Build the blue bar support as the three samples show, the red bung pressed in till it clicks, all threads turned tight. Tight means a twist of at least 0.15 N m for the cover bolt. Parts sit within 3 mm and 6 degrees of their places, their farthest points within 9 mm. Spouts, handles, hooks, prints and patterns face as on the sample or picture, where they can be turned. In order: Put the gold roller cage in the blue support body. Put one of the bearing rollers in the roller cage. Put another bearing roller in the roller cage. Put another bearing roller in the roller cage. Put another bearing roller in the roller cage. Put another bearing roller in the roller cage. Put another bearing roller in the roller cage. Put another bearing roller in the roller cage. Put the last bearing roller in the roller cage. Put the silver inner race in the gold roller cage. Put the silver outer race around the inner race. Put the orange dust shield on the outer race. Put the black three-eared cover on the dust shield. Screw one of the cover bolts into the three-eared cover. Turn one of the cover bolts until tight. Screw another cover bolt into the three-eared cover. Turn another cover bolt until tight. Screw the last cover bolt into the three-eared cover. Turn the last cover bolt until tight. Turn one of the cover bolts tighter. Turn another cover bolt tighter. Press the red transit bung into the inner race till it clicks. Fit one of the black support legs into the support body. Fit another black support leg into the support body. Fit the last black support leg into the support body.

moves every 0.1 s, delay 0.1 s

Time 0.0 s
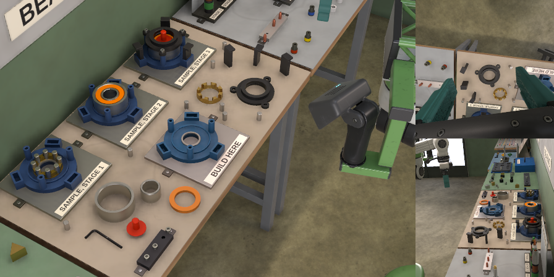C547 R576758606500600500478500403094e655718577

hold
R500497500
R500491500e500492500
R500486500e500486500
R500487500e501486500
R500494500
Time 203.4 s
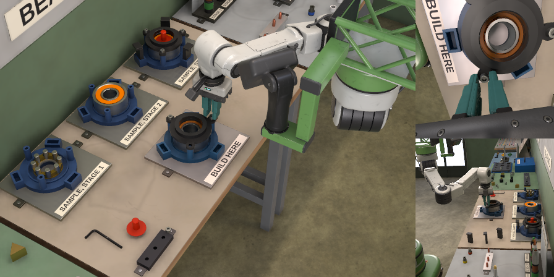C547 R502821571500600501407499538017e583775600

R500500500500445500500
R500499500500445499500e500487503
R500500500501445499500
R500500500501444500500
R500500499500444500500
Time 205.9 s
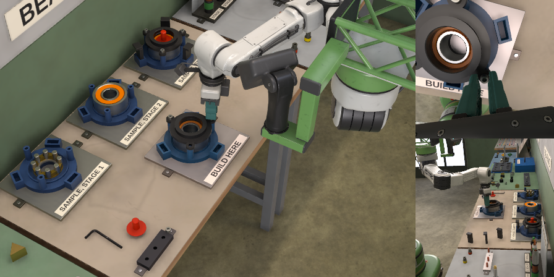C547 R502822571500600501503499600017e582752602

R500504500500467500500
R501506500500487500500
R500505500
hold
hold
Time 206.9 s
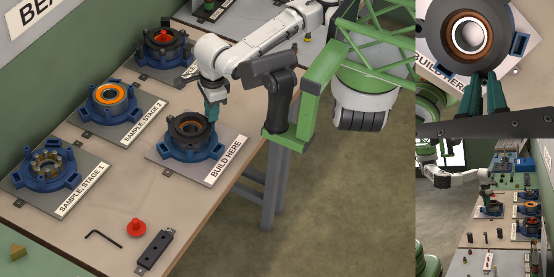C547 R502824570500600500465500594013e581752602

hold
R500500501500500500495
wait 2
R500500501500522500500
R500500501500545501500
R500500501500555501500e502505500
R500500501500555500500
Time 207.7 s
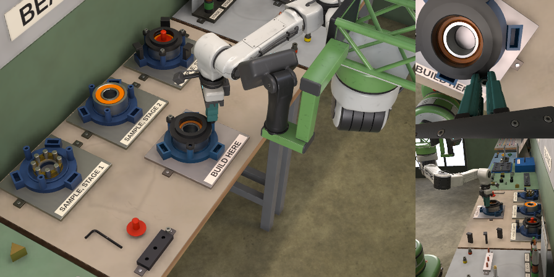C547 R502824570500600500495500600012e582754602

R500500500500555500500
R500500500500556500500
R500500500500556500500
R500500500500556501500
R500500500500555501500e500507499
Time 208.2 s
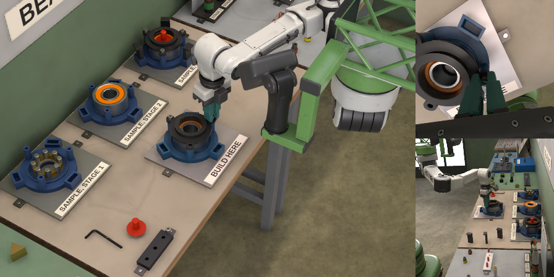C547 R502824570500600500582500557012e582758602

R500500500500555501500
R500500500499555500500
R500500500499555500500
R500500500500556501500e501508499
R500500500500556501500
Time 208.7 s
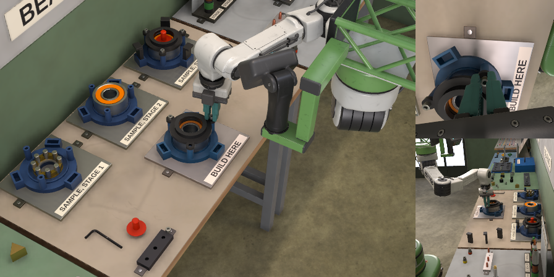C547 R502824570500600500592500461012e583763602

R500500500500555501500
R499500500500555500500e500509499
R499500500500555500500
R499500500500555501500
R499500501500555501500e501512498
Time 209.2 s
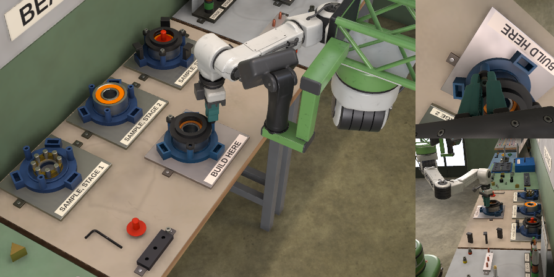C547 R502824570500600501515500401012e583767601

R499500501500556501500
R499500501500556501500e501510498
R499500501500555501500
R500500501500555501500
R500500501500555501500e502497501
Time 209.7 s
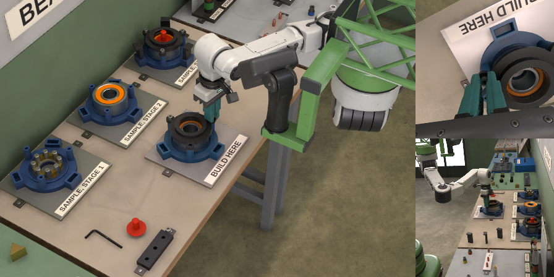C547 R502824570500600500424500435012e583773600

R500500501500556501500e500490502
R500500501500556500510
R500500501500555500505
R500500501500551501500e500511497
R500500501501533501500
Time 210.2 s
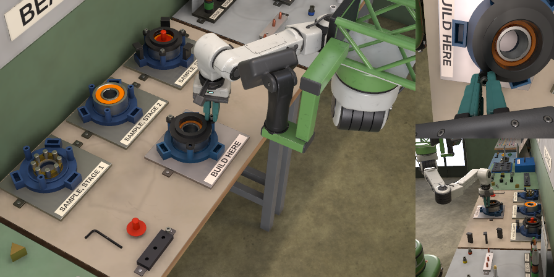C547 R502824570500600500402500520012e583775599

R500500501501513500500
R500500499500502500500
hold
hold
hold
R500495500
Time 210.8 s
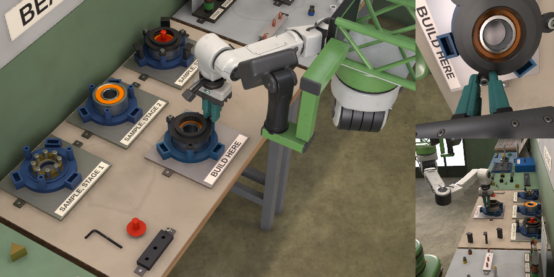C547 R502824570500600500418499557017e583777599

R500491500500496500500
R500493500500477500500
R500497500500457500500
R500500500500447499500e500487503
R500500500501445499500
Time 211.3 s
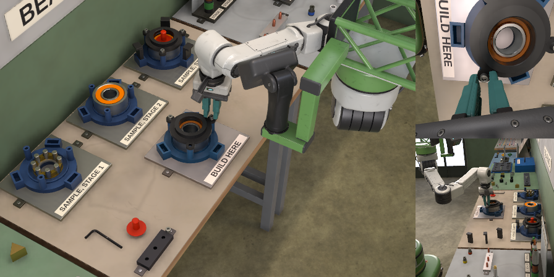C547 R502822570499600500402499518017e583774600

R500500500501445500500
R500499500500445500500e500489502
R501499500500445499500
R500500500500445499500
R500500500500444500500e499490501
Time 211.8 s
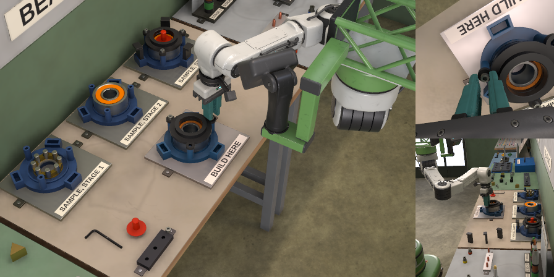C547 R502822571500600500425500433017e583768601

R500500500500444500500
R501499500500445500500
R500500499500445500500
R500500499501445500500e498489501
R500500500501445500500
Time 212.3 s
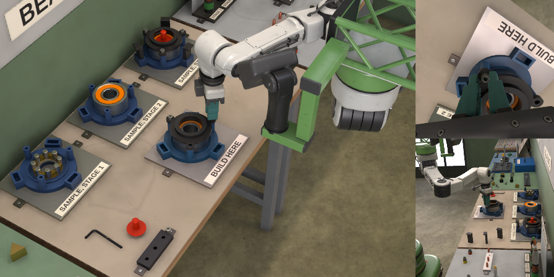C547 R502822570499600500527500404017e583764602

R500499501501445499500
R500499500500444499500
R500499500500444500500e501490501
R501500500500445500500
R501500500500445500500
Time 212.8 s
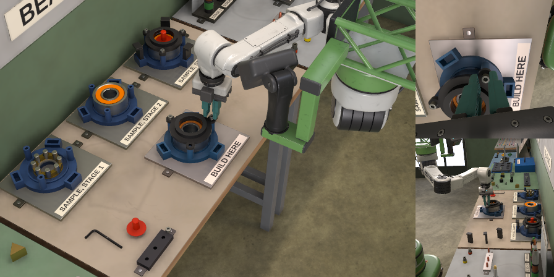C547 R502822571499600500596501472017e582759602

R500499500501445500500
R500499500501445500500e498492500
R500500499500444499500
R500500500500444499500
R500500500500445500500e498492500
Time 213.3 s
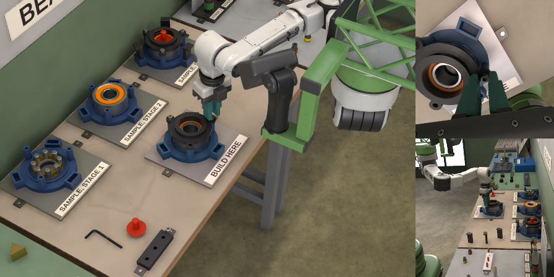C547 R502822570500600500574500567017e582755602

R500499500500445500500
R500499500500445500500
R500500500500445500500
R500501500501448500500e499493500
R500504500500467500500
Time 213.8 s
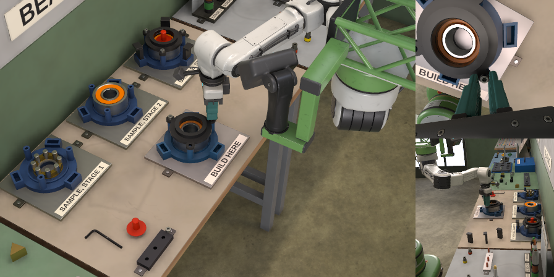C547 R502822570500600500483500599017e582752602

R500507500500488500500
R500506500500498500500
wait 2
R500499500500500500491
hold
R500500500
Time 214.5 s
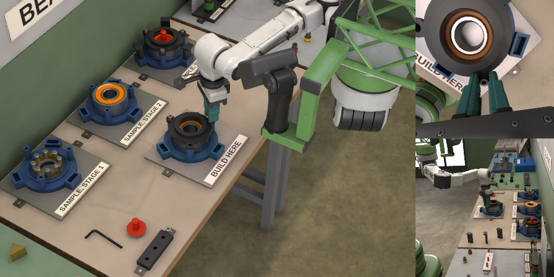C547 R502824571500600500464499593017e581752602

hold
hold
hold
R500500501500523500500
R500500501500546500500
R500500501500555501500
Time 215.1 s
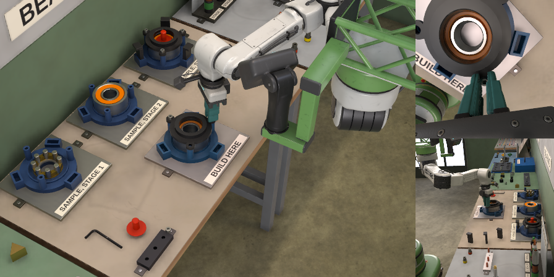C547 R502824570500600500475500597012e581752602

R500500501500555501500e503507500
R500500500500556500500
R500500500500556500500
R500500500500555501500e500508499
R500500501500555501500
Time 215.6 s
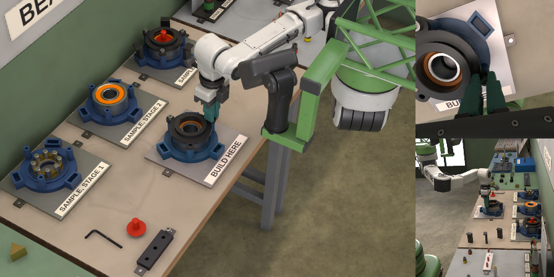C547 R502824570500600500569500573012e582757602

R500500501500556500500
R500500501500556500500e502509500
R500500500500555501500
R500500500500555501500
R500500500500556501500e501509499
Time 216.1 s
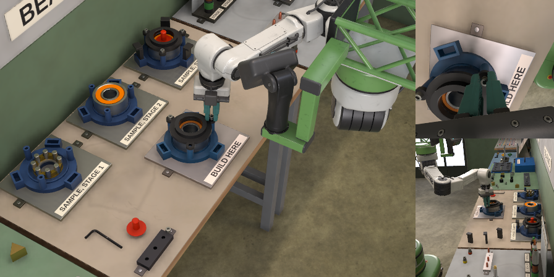C547 R502824570500600501598500480012e582762602

R500500500500556500500
R500500501500555501500
R500500501500555501500e501511498
R500500501500555501500
R500500501500555500500e499510498
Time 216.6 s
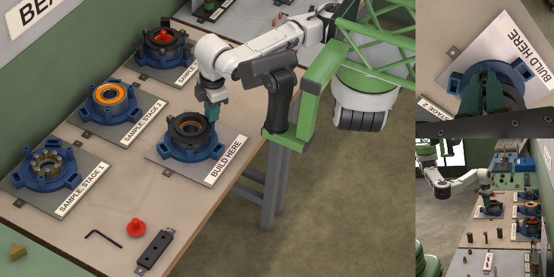C547 R502824570500600501544501410012e583767601

R499500501499556501500
R499500501500556501500e501511498
R500500501500556501500
R500500501500555501500e500511497
R500500501500555501500e501500500
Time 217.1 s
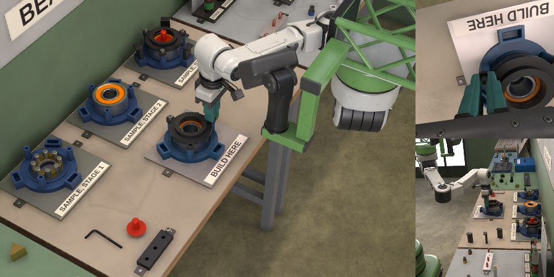C547 R502824570500600500438500421012e583773600

R500501501500555500500e500492502
R500501501500556500500
R500500501500556500510e500508498
R500500501500555501505
R500501501500551501500e500511497
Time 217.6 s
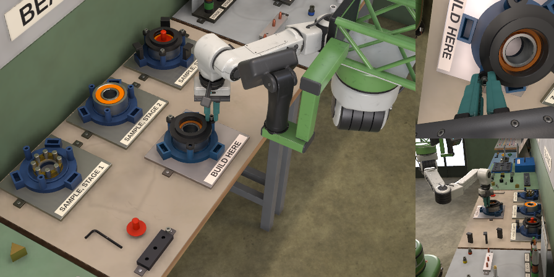C547 R502824570500600500401500511012e583775600

R500500501500533500500
R500500500500513500500
hold
hold
hold
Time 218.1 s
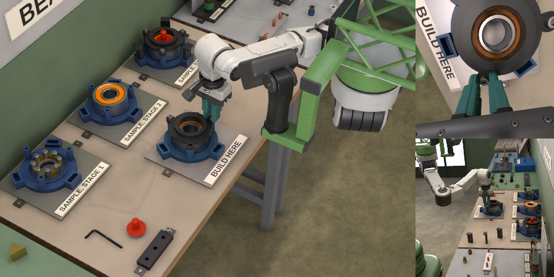C547 R502824571500600500418500557017e583778599

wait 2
R500494500
R500490500500496500500
R500492500500477500500
R500497500501457500500e500488503
R500500500501447499500
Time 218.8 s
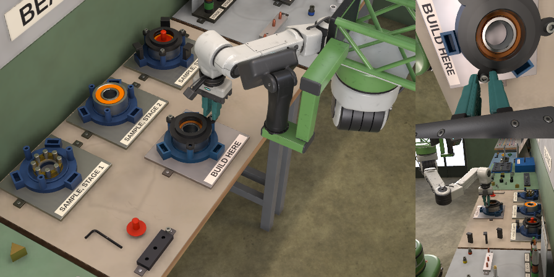C547 R502822571499600500414499552017e583776599

R500500499500445499500
R500500500500445500500e501489502
R500500500500445500500
R500499500500445500500
R500500500500445499500
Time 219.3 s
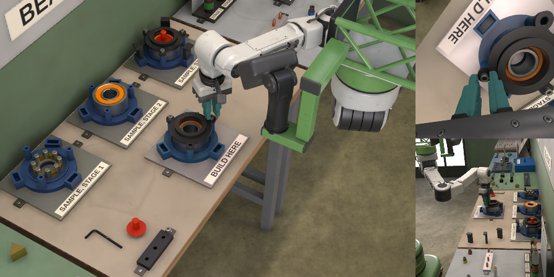C547 R502822571499600501413500450017e583770601

R501500500501445499500e499488502
R500500500501444500500
R500499500500444500500
R501499500500445499500e499491501
R500500500500445499500
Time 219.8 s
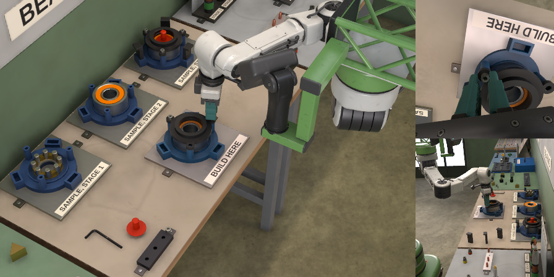C547 R502822570499600501487501401017e583765602

R500500500500445500500e500490501
R500499500500445500500
R500499500500445500500
R500500500501444500500e500490501
R501500500501444500500
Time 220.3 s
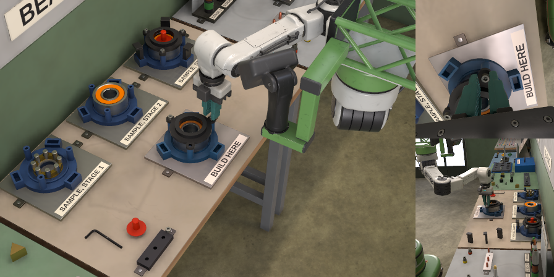C547 R502822570500600500583500444017e583761602

R500499499500445499500
R500499500500445499500
R500500500500445500500e499493500
R500500500500445500500
R500500500500445500500
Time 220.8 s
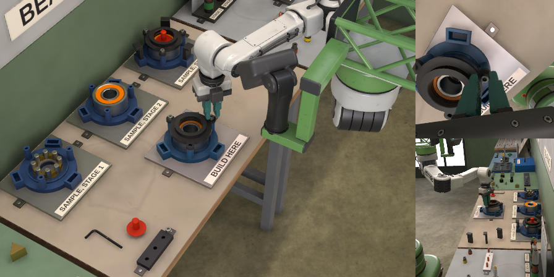C547 R502822570500600500591500541017e582756602

R500500500500445500500e499493500
R500499500501444500500
R500499500501444500500
R501500500500445500500
R500501500500449499500e500493501
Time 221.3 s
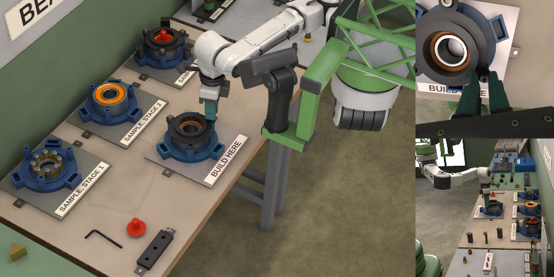C547 R502822570500600501513499599017e582753602

R500504500500467500500
R500508500500487500500
hold
R500502499
hold
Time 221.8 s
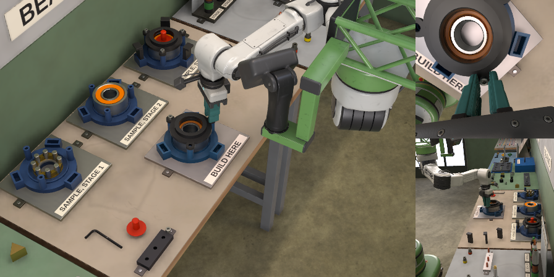C547 R502824571500600500464499593017e581752602

R500500500500500500490
hold
R500500500
hold
hold
hold
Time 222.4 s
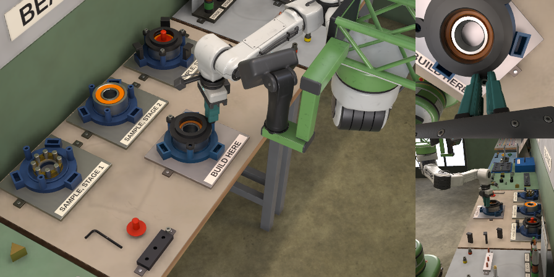C547 R502824570500600500464500593012e581753602

R500500501500501500495
hold
hold
R500500500500522500500
R500500500500545500500
R500500500500555500500e501508500
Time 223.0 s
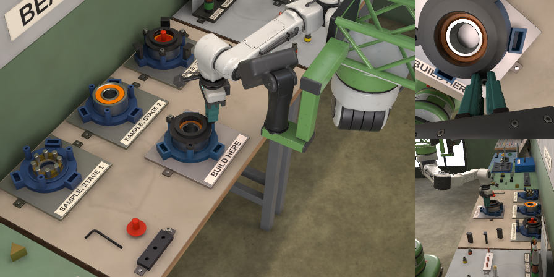C547 R502824570500600500485500599012e581753602

R500500501500555501500
R500500501500555501500
R500500501500555501500e500507499
R500500501500555501500
R500500501500555501500
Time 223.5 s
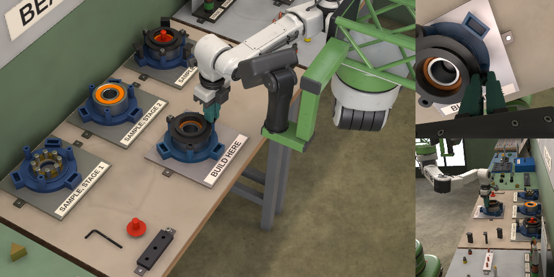C547 R502824570500600501576500565012e582758602

R500500501500556501500e500509499
R500500501500556501500
R500500501500555500500
R500500501500555501500
R500500501500555501500e502509499
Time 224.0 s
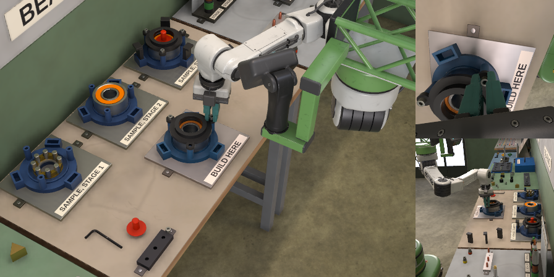C547 R502824570500600500595500470012e582763602

R500500501500556501500
R500500501500556500500
R500500501500555500500e500512498
R500500501500555501500
R500500501500555501500e501510498
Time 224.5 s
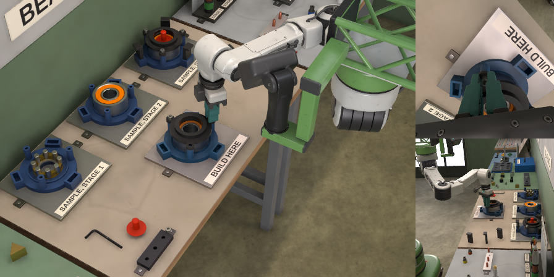C547 R502824570500600500525500403012e583769601

R500500501500555501500
R500500501500556501500
R500500501500556501500e500512497
R500500501500555501500e499506498
R500500501500555501500e499493501
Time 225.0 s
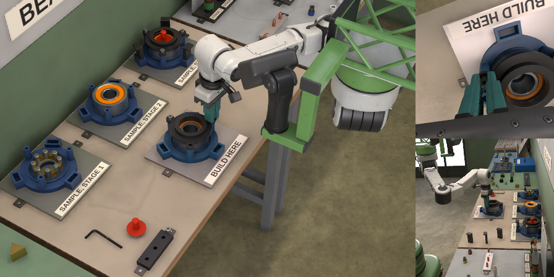C547 R502825570500600501431500428012e583775600

R500500501500555501500e501495501
R500500501500555501500
R500500501500556501510e500512497
R500500501500556501505
R500500501500552501500
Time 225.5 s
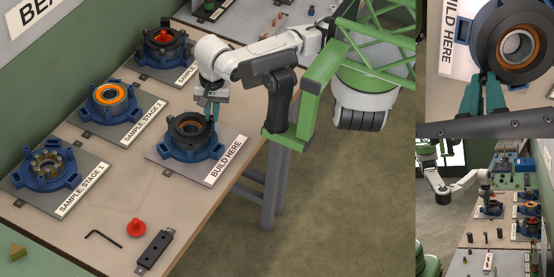C547 R502825570500600501402500520012e583776599

R500500501500533501500e501507498
hold
hold
hold
hold
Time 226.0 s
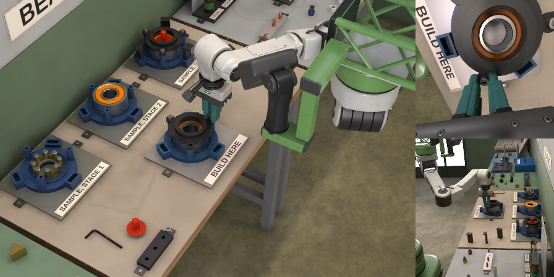C547 R502825571500600500418499557017e583779598

hold
R500500499500500500500
hold
R500497500
R500492500e499489503
R499485496500494500500e495474506
R497479488500484500500e491469507
R493480477500475500508
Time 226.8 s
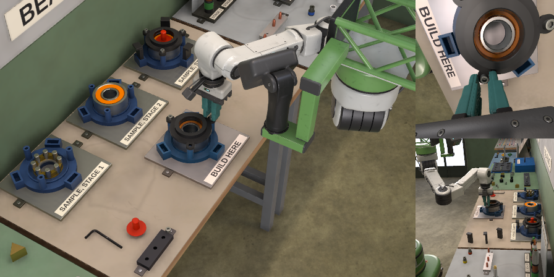C547 R502822570500600501416499554017e582774600

R489487466500468499500
R487493459500463499500
R486497457500462500500
R486500456500462500500e461497493
R486503456500463500500e460496491
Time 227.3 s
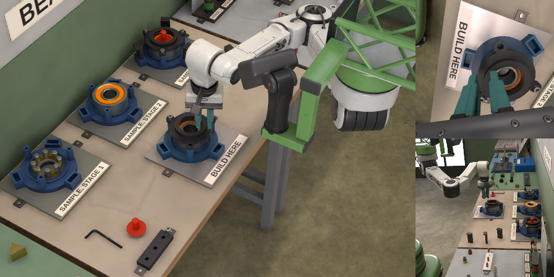C547 R496815552500600501400500498024e567768600

R486504456500463500500
R486504456500463500500
R486505456500462500500
R487507457500462500500
R487508457500463499500e461499480
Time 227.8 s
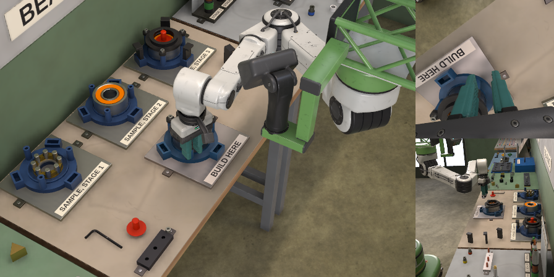C547 R489817529499600501425500434025e545767593

R486508457500463499500e461499477
R486509458500462500500e463500475
R486511458499462500500e465502473
R486512458500463500500e466502471
R487514458500463500500e468503469
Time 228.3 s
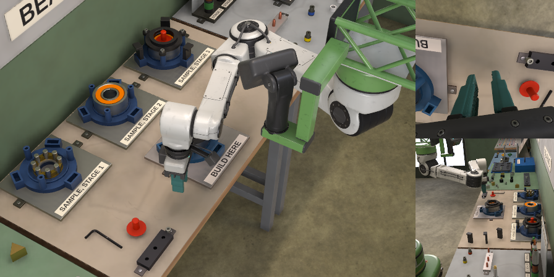C547 R481823506500600501485501401025e524767580

R488516462500462500500e473504471
R489518467500462500500e478505474
R492517476500465500500e485505481
R496513487500471500500e492501490
R499508495500480500500
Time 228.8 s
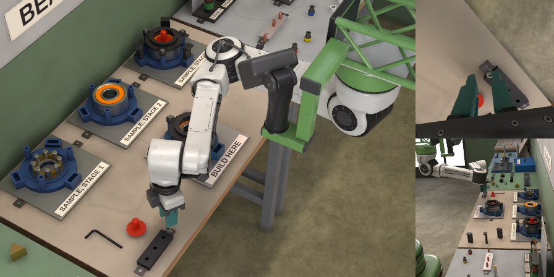C547 R475831488500600501550501414025e511769566

R499503499500491501500
R500501500
R500500500499500500500
hold
hold
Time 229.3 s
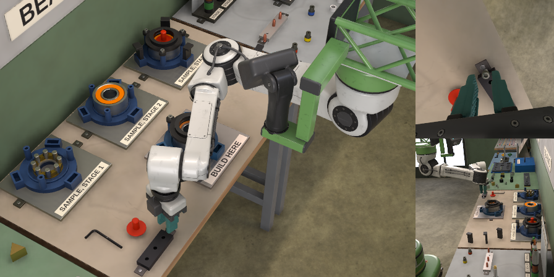C547 R474834487499600500565501424025e510769565

hold
R501501500
R502504500
R501509500
R500511500
R500509500
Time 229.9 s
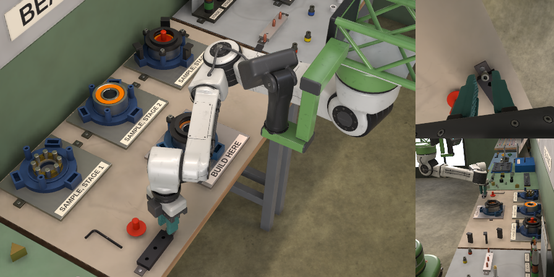C547 R475836487500600500565500424025e510770565

R501506499
hold
R500501500
R500500500500500500483
R500500500
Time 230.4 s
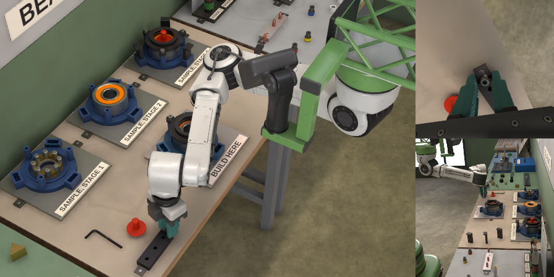C547 R475839487500600500565500424025e510772565

R500500500
hold
hold
hold
hold
R500500500500500500495
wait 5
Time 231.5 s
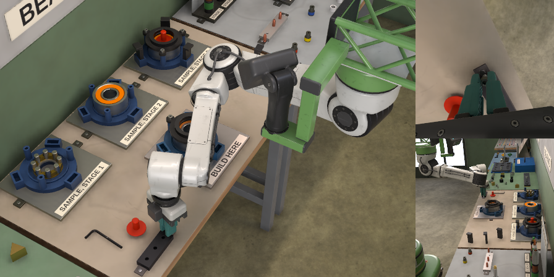C547 R475839487500600500565500424012e510772565

hold
R500496500
R500491500
R501486500
R501483501500498500500
R501479506500489500500
R503478513500478500500e504479510
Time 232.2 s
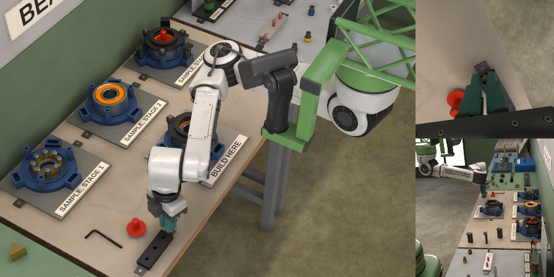C547 R475834487500600500566500425012e510770565

R504480518500470500500e508479514
R505483521500466500500e512482517
R505486523501465499500e514483519
R505488525501465499500e515485518
R505489525500465500500e517487518
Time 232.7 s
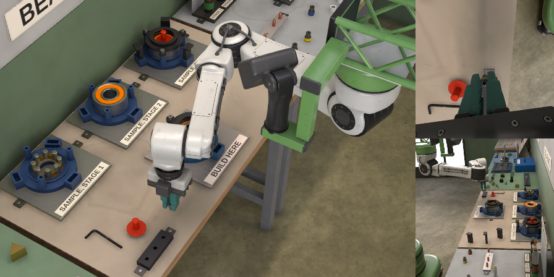C547 R477824496500600500595500468012e515760573

R506489525500465500500
R506490526500465500500
R506492526500465500500
R505493526501465500500
R505493526501465500500e519489515
